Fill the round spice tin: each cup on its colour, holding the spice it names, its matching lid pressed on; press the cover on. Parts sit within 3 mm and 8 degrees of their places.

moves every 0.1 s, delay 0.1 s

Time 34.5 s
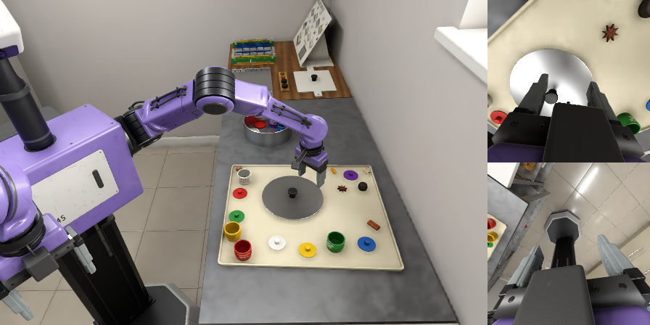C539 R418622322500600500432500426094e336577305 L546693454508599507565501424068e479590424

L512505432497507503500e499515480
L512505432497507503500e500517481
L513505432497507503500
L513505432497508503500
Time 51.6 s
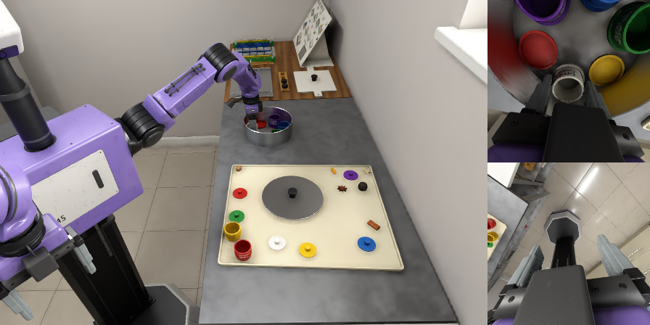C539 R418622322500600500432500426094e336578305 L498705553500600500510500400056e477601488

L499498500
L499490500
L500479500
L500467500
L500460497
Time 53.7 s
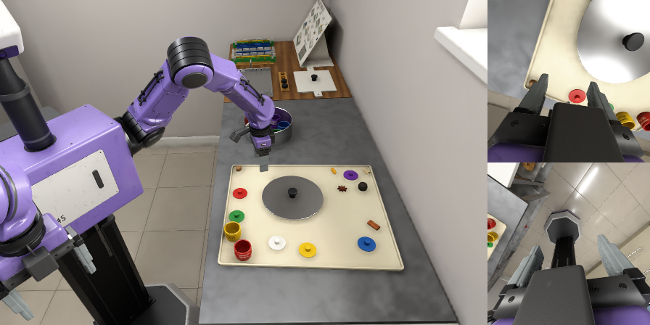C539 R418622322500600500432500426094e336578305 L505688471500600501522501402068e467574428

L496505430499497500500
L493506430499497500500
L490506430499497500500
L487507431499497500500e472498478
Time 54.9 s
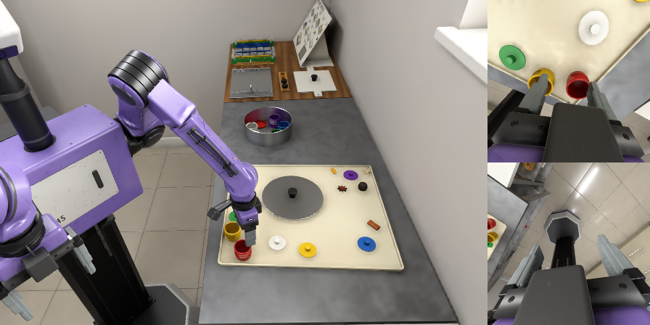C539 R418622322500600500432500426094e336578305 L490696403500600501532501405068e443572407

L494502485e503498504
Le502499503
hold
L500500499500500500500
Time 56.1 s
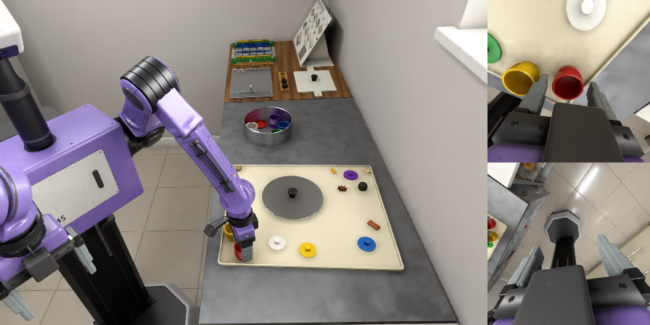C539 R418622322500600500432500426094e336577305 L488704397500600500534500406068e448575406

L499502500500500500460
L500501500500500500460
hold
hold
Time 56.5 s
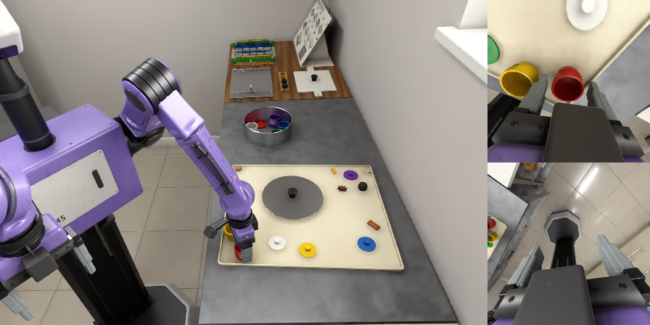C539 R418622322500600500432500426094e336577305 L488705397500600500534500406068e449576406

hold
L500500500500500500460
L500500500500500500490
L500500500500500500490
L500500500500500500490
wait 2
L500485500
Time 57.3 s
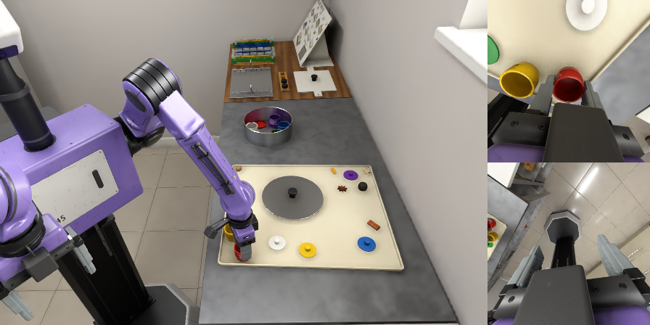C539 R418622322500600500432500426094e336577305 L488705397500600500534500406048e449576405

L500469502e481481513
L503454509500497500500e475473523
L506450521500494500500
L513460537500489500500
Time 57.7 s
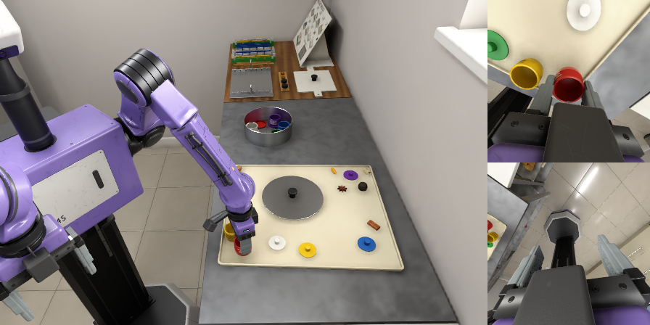C539 R418622322500600500432500426094e336577305 L488696398500600500534500406048e444570409

L519475552500485500500
L523489560500482501500
L524497564501481501500e518498515
L522500566501481500500e520501513
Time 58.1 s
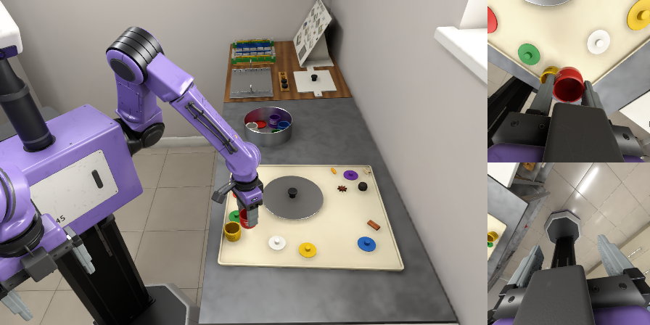C539 R418622322500600500432500426094e336578305 L494685414500600499549499413048e442564419

L519500566501481499500
L516500567501481499500
L515500568501480500500
L514501569501480500500
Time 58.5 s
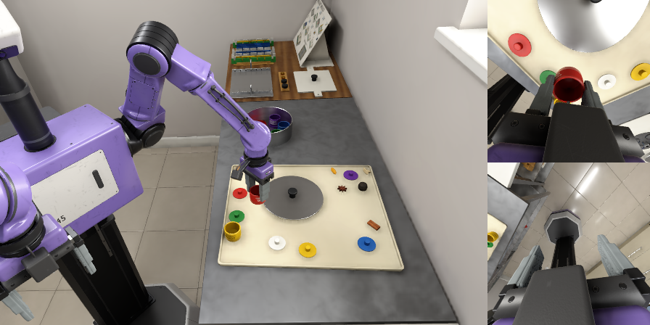C539 R418622322500600500432500426094e336578305 L501684437500600499568499426048e450564426

L512501569501480500500
L509500569501480500500
L507500569501480500500
L505500569501479500500
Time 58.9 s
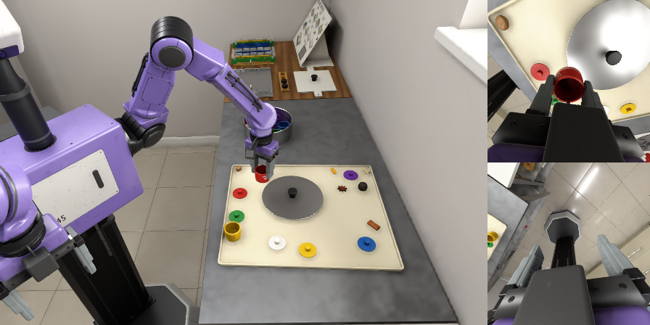C539 R418622322500600500432500426094e336578305 L506685461500600499583499445048e458565436

L503500570501479500500
L502500570502479500500
L500500570501480500500
L500500570501480500500
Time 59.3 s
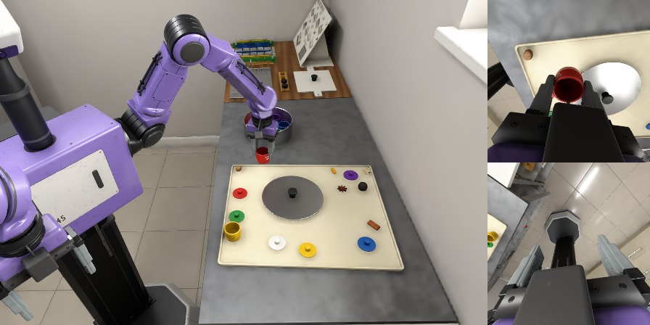C539 R418622322500600500432500426094e336578305 L507685485500600499595500468048e464568447

L499500570501480500500
L499500570501480500500
L500500570501480500500
L500500570501480500500
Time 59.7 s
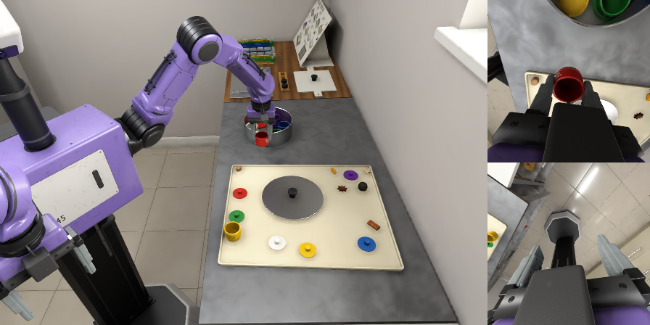C539 R418622322500600500432500426094e336578305 L507685509500600499600500492048e470573459

L500500570501479500500
L499500570501479500500e511529536
L499500570502480499500e511533536
L499500569502480499500e511539535
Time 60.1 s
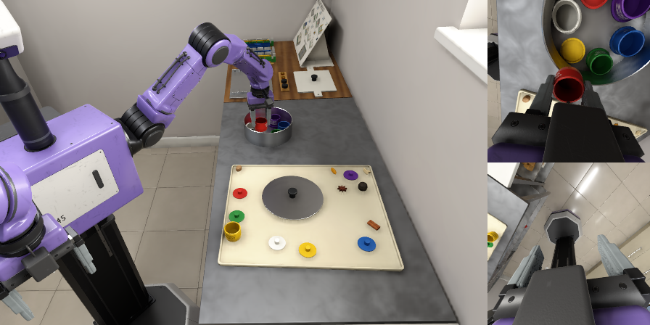C539 R418622322500600500432500426094e336578305 L507685533499600499599501517048e474582473

L500500568501480499500e507543537
L500499562501482500500e503544536
L500499552501485500500e500541532
L500500537501490500500e498532523
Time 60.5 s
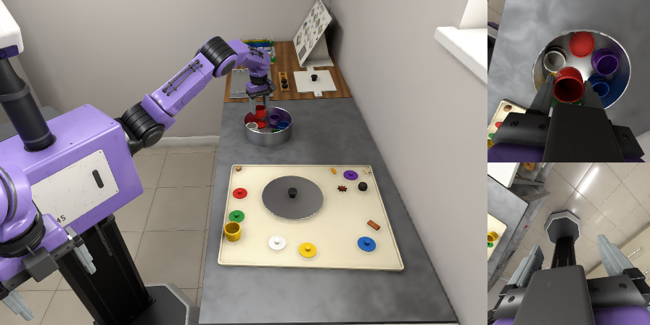C539 R418622322500600500432500426094e336577305 L507685557500600499592501540048e476597486

L500500523501494499500
L500499512501497499500
hold
hold
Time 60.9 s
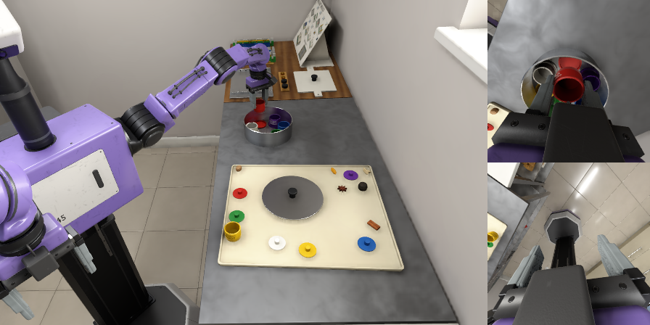C539 R418622323500600500432500426094e336577305 L507685567500600499587500549048e475606493

hold
hold
L500512500500499500500
L500525500
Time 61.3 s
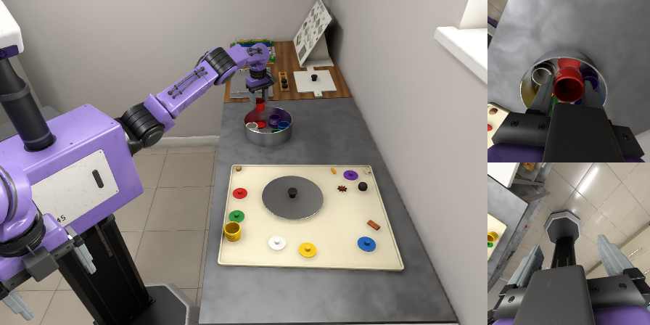C539 R418622322500600500432500426094e336577305 L507685567500600500587500549048e475606493

L499538500500498500500
L500542501
L500538501
L500530500500499500500
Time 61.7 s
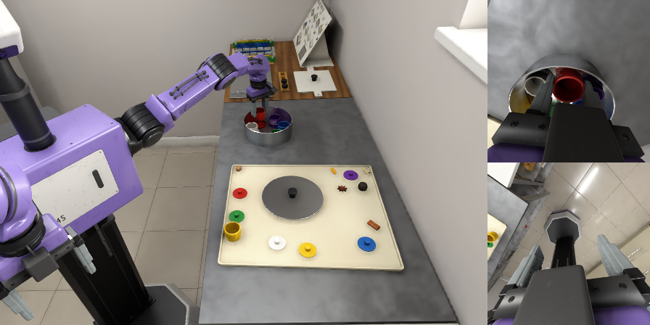C539 R418622322500600500432500426094e336577305 L507698567500600500586500551048e475611495

L500520500
L500513500
L500506500
L500502500
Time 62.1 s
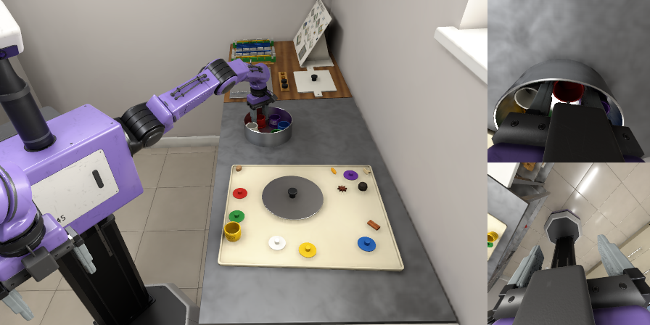C539 R418622322500600500432500426094e336577305 L507705568500600500586500551048e475616498

hold
hold
L500500500500500500510
L500500500500500500508
hold
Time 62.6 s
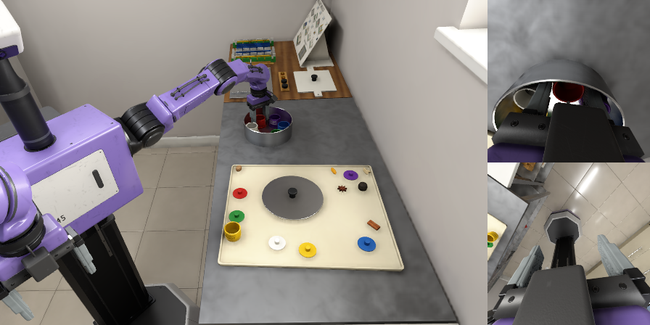C539 R418622322500600500432500426094e336577305 L507705568500600500586500551058e475617498

hold
L499495500
L499485500
L500472499
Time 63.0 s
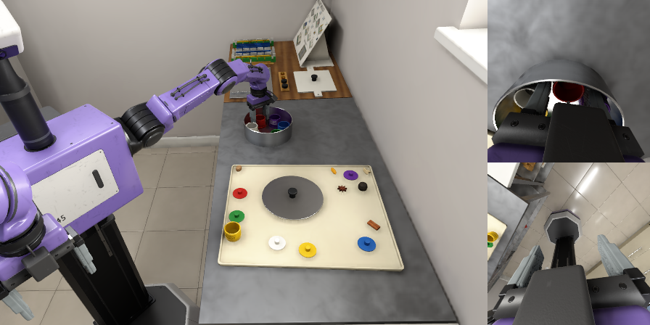C539 R418622322500600500432500426094e336577305 L507705568500600500586500551056e475617498

L500461499
L499459489500503500500
L496464471500509500500
L493476452500516500500
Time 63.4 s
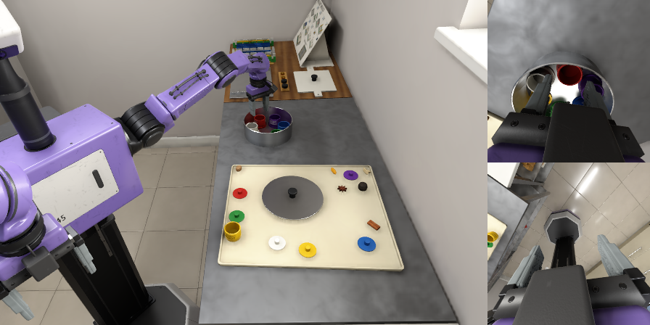C539 R418622323500600500432500426094e336577305 L507692566500600500587500549056e476609494

L491488439500520501500
L490496432500522501512
L490500430500523501500
L490502430499523501500
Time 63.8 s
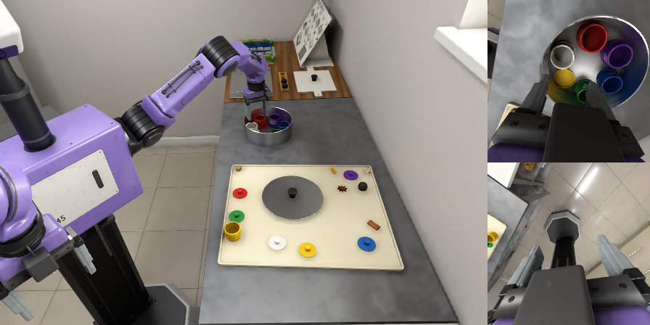C539 R418622322500600500432500426094e336577305 L504687545501600501596499528068e478592478

L490502430499523501500
L490502430499523501500e491474455
L490501430499523501500
L490501431499523501500
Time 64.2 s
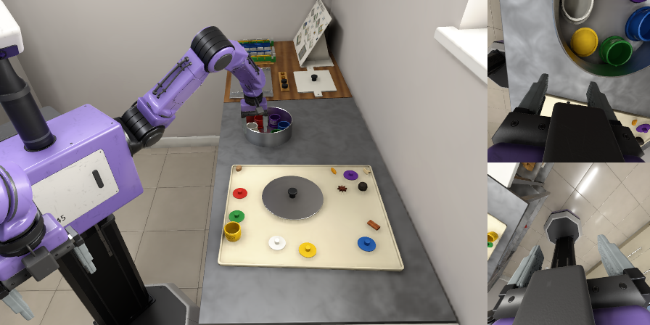C539 R418622323500600500432500426094e336577305 L501688520501600501600499500068e476580462

L491501431499523501500
L491502431500523501500
L490502431500523500500
L490502431499523500500
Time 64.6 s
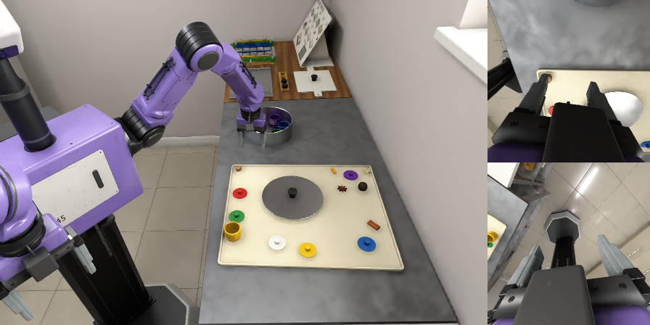C539 R418622322500600500432500426094e336577305 L498688496500600501596500472068e470573447

L490502430499523501500
L489502430499523501500e475489466
L488503431500523501500e474492466
L488505432499523500500e474493470
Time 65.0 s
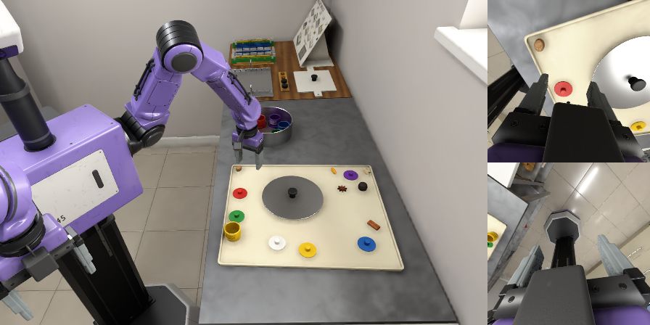C539 R418622322500600500432500426094e336577305 L494689472500600501585500447068e461567435

L487506432499523500500e474495474
L486507432499523500500
L485508432499523500500
L483509432499523501500
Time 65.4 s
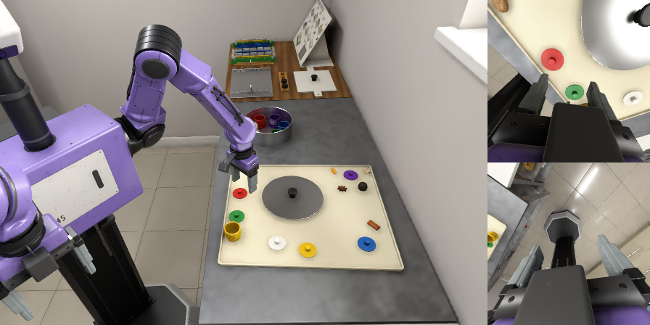C539 R418622322500600500432500426094e336577305 L489691448500600501567501425068e451566424

L483511433499522501500
L482511437499521500500
L484511445499518500500
L487509457498514500500e490505486
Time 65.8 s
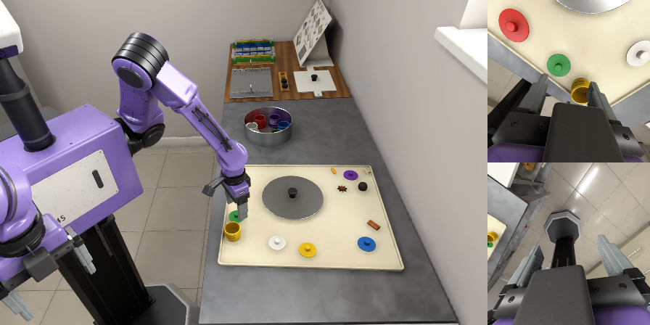C539 R418622322500600500432500426094e336577305 L483695425500600501544501410068e444566416

L491506470498510501500e494504490
L495504482e497501495
L498502491499503500500
hold
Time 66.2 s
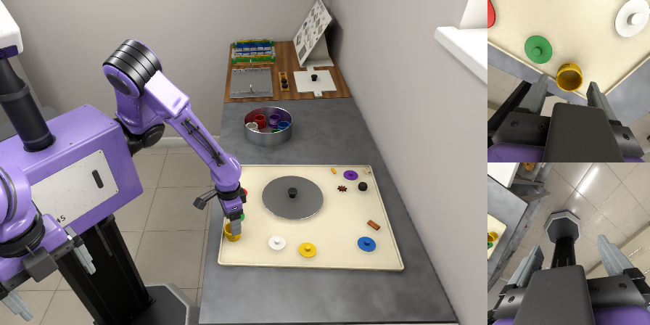C539 R418622322500600500432500426094e336577305 L480697415500600500534500406068e440568411

hold
hold
L500509500
L500518500
L500521500
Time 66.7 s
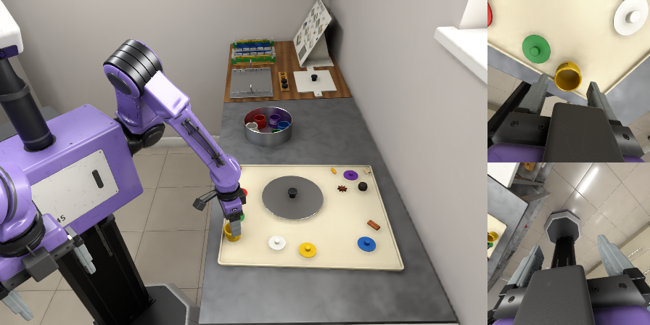C539 R418622322500600500432500426094e336577305 L480697415500600500533500406068e441568411

L501516500
L500509500
L499505500500500500460
L499502500500500500460
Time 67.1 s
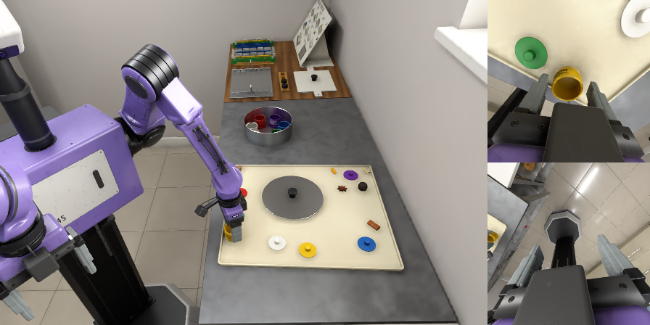C539 R418622322500600500432500426094e336577305 L480704415500600500533500406068e449571411

L500502500500500500460
L500502500500500500490
L500502500500500500490
L500502500500500500490
hold
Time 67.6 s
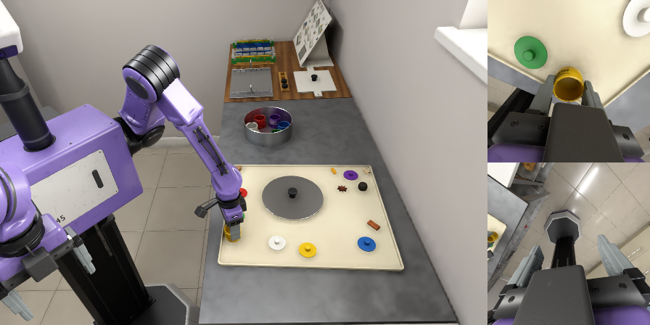C539 R418622322500600500432500426094e336577305 L480704415500600500533500406048e449571411

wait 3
L500486500
L501470502
L502453510500498500500e456477513
L503449521500496500500
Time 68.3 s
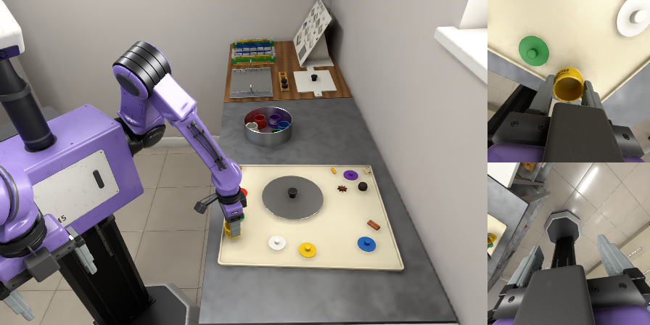C539 R418622322500600500432500426094e336577305 L481698415500600500533500406048e444569411

L507459539500493500500
L511474554500491501500
L514488564501490501500e514494518
L515496568501489501500e524498517
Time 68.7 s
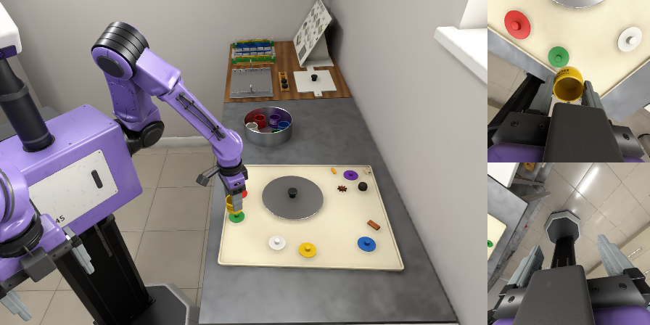C539 R417622322500600500432500426094e336578305 L483685429500600499541499409048e434562419

L515500568501489500500e529501519
L514500568501489500500
L514500569502489499500
L514500570502489500500
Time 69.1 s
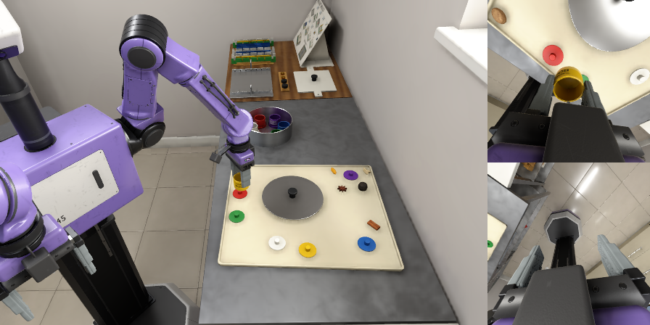C539 R418622322500600500432500426094e336578305 L489684452500600498553499415048e444561428

L514500570502489500500
L514500570501489500500
L514500569501489500500
L514500570501489500500
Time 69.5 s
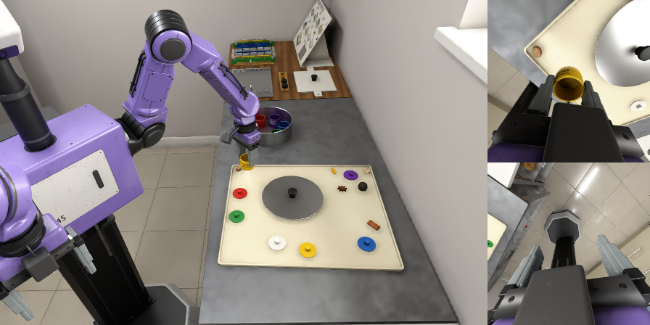C539 R418622322500600500432500426094e336578305 L494684477500600499564499423048e454563439

L514500570501489500500
L514500570501488500500
L514500569501488500500e523519534
L514500569502489500500
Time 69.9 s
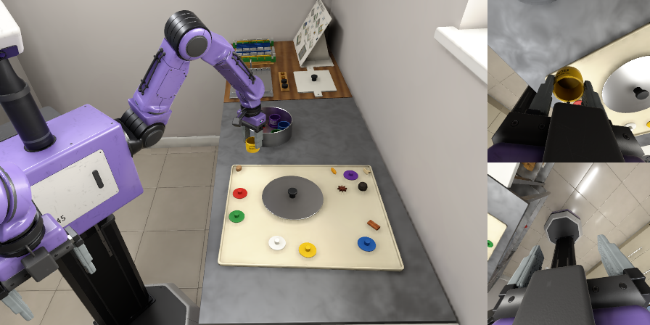C539 R418622322500600500432500426094e336578305 L499684501500600499574499432048e463568453

L514500569502489500500e522525534
L513500568501489500500e519527535
L512500562501490499500e515527533
L510500553501492499500e513526527
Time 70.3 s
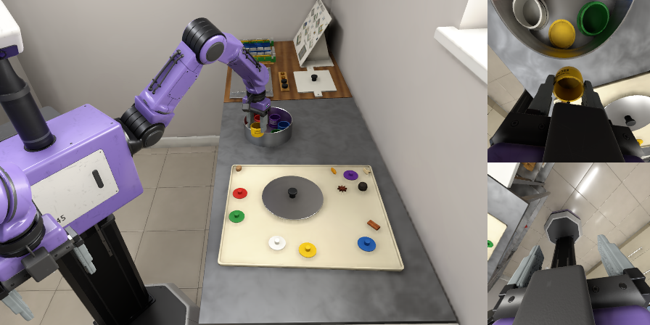C539 R418622322500600500432500426094e336577305 L504684525499600499582500443048e471576466

L507499538501494499500e511521517
L505499524501496500500e509515509
Le506508504
L501499504
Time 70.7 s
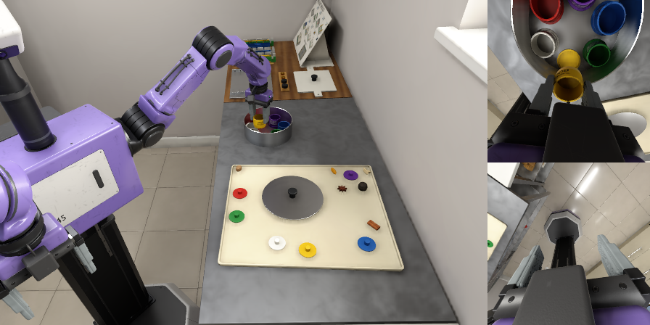C539 R418622323500600500432500426094e336578305 L506684537500600500586500449048e475584473

hold
hold
L500512501
L500525501
L500538501
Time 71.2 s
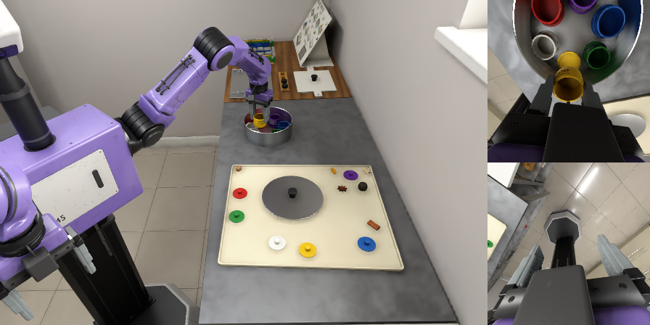C539 R418622322500600500432500426094e336577305 L506685538500600500586500449048e476585474

L501542501
L500538501
L500529500
L500519500
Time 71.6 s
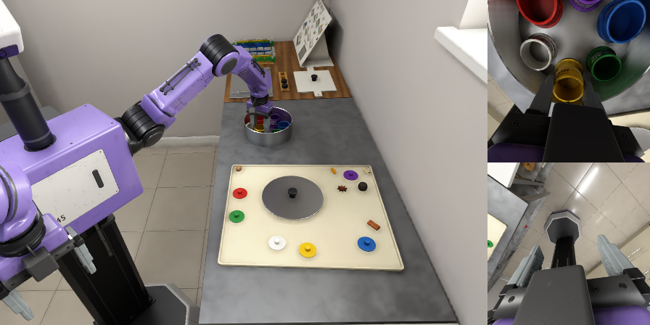C539 R418622322500600500432500426094e336577305 L506699538499600500586500449048e478592479

L499513500
hold
L500503500
hold
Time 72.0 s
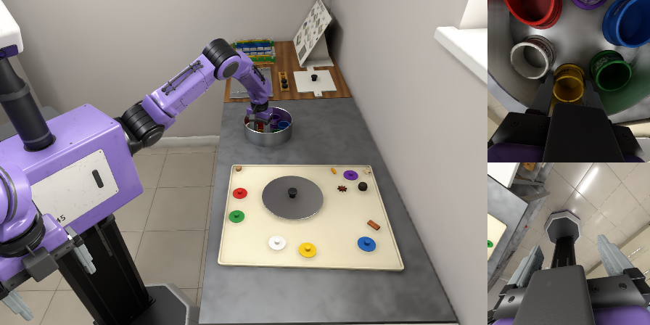C539 R418622322500600500432500426094e336577305 L506705538500600500586500449048e479595481

hold
L500500500500500500510
L500500500500500500507
hold
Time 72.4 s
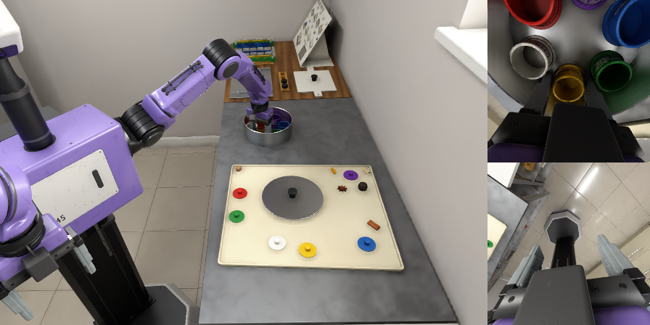C539 R418622322500600500432500426094e336577305 L506705538500600500586500449057e479595481

hold
L500494499
L500485499
L500473500
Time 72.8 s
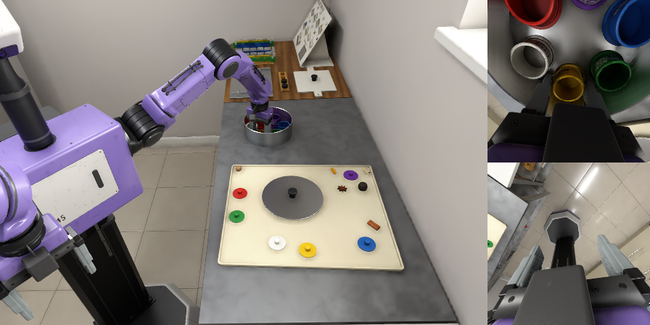C539 R418622322500600500432500426094e336577305 L506704538500600500586500449055e479595481

L500463500
L506461492501502499500
L518467478502506499500
L531479465503509498500
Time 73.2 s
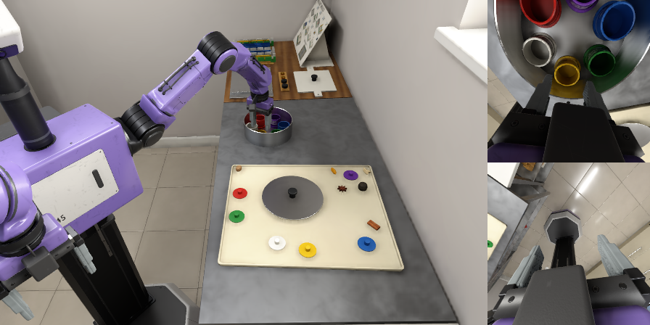C539 R418622323500600500432500426094e336577305 L508692537501600501585500448055e477589476

L540491456504512498500e506492467
L543500451504513497491e508497467
L544505450504514497500e509501468
L544507450503514496500e508503471
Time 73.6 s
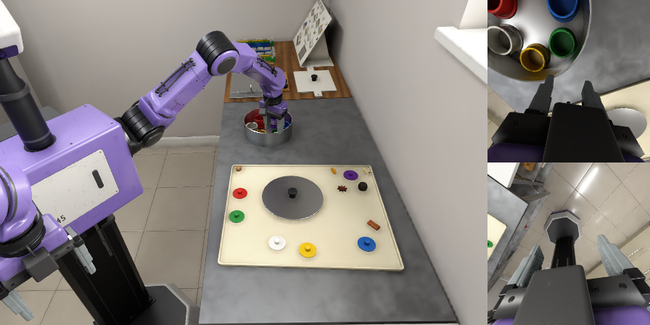C539 R418622322500600500432500426094e336577305 L521688521504600506577501436046e478584465

L544508450503513496500e508505473
L544508449503513496500
L545509449503513495500
L545509449503514495500
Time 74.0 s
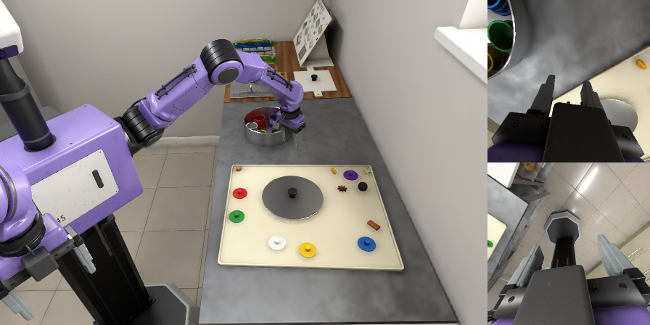C539 R418622322500600500432500426094e336577305 L537691504509599509566500424046e482586455

L544510450503513495500
L544509450503513495500
L544510450503513495500
L545510449502514495500
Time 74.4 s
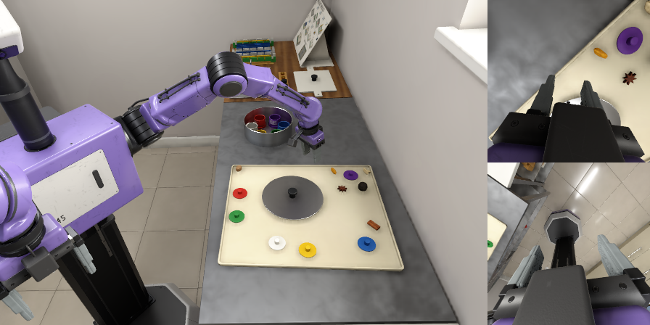C539 R418622322500600500432500426094e336577305 L553695486517598511552500415046e485591447

L545510449502514494500e510525479
L541509452502512495500
L536508459502511495500
L528505468501508496500
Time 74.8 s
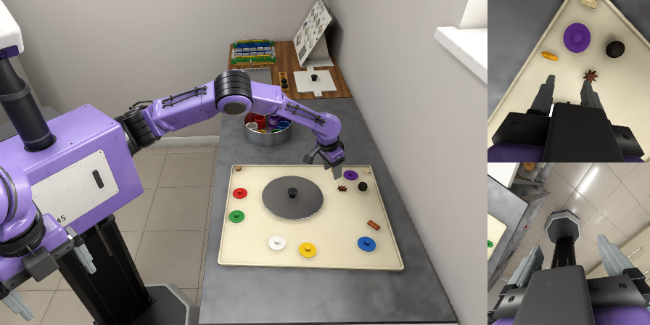C539 R418622322500600500432500426094e336578305 L569699468524597510538501408046e488600439

L519503479500506497500
L510501489
L504500496
hold
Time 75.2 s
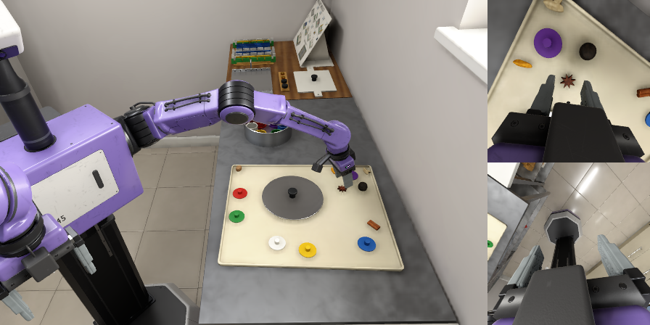C539 R418622322500600500432500426094e336578305 L575700461527596509532500405046e490605437

hold
L501511500
L501522500
L501525500
L501519500
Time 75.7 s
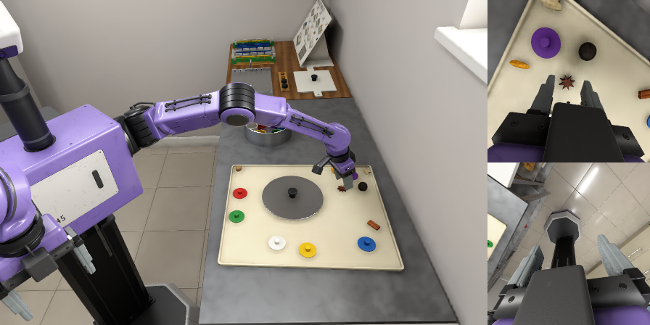C539 R418622322500600500432500426094e336578305 L575703460527596509532500405046e491608437

L500511500
L499505500500500499460
L499502500500500499460
L500501500500501500469
